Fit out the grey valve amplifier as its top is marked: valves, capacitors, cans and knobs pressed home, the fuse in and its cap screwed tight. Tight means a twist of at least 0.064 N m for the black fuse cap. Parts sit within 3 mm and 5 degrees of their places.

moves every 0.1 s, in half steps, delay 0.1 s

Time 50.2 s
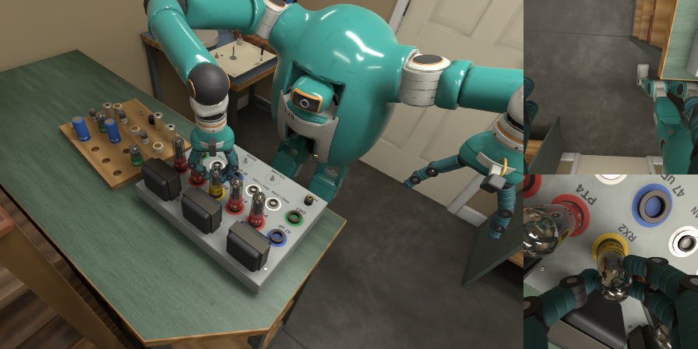C547 R486634367504600500599496512019t500482644i512518646m488517646e452569434 L594598328500600501421500561126t500575645i512426647m488426647e660560357

hold
R500500500t500520491i500483494m500484494
Rt500507498i500494499m500494499
Rt500499500i500501500m500501500
R500498500t500498500i500502500m500502500
R500496500t500497499i500503499m500503499
R500488500t500497500i500504500m500504500
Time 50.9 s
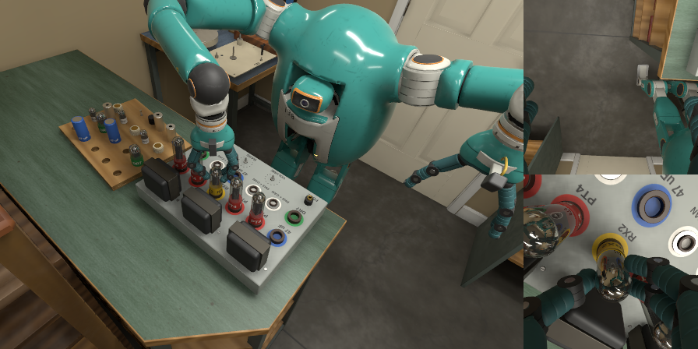C547 R486634367504600500599496512024t500479645i512520647m488520646e452568434 L594598328500600501421500561126t500575645i512426647m488426647e660560357

R500468500t500488500i500512500m500512500
R496450502500502500500t500489501
R480440509502508501500i500508500m500508500
R460440520502514501500e489466531
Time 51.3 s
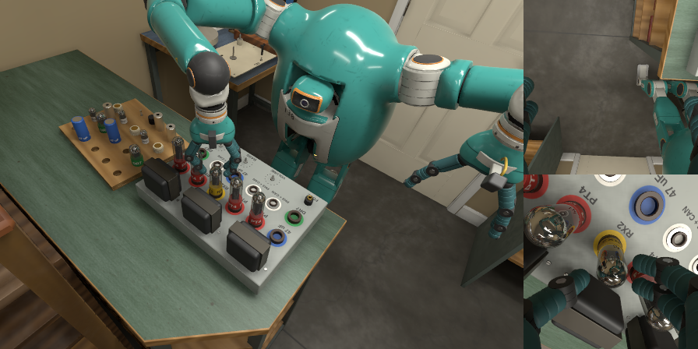C547 R485626367503600500599497511044t500469645i512531647m488530646e452564435 L595598328500600501421500561126t500575645i512426647m488426647e660560357

R436456534502524501500e475472550
R415478545502532501500e465484563
R406496549502536501500
R405502550501538503500
